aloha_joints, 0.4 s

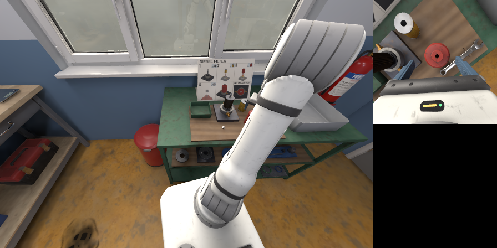R joints 47 17 112 0 31 1, 424 -396 134, 22 -25 -94, -74 -67 0, 106. Torso joints 432. Camera -1 131 640, 63 -16 -76, -24 -97 0
[0.826, 0.303, 1.962, -0.005, 0.537, 0.013, 0.96, 0.432]

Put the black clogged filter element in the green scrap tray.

[0.704, 0.178, 1.911, -0.006, 0.711, 0.013, 0.83, 0.432]
